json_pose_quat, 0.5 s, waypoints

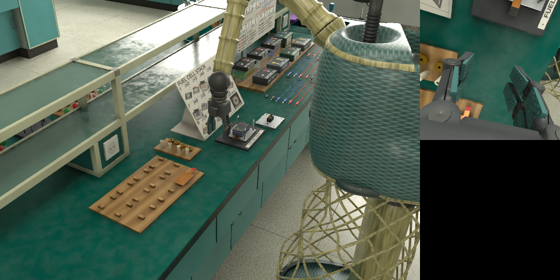R 562 -183 952, 0 -1 -100, -95 31 -1, 60. Base. Camera 233 1411 1934, 19 -82 -53, -97 -22 0
{"arm": {"position": [0.562, -0.183, 0.952], "rotation": [0.002, 0.588, -0.809, 0.005], "gripper": 0.060}, "base": [0.000, 0.000, 0.000]}

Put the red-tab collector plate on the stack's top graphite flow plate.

{"arm": {"position": [0.638, -0.006, 0.948], "rotation": [-0.003, 0.578, -0.816, 0.003]}}
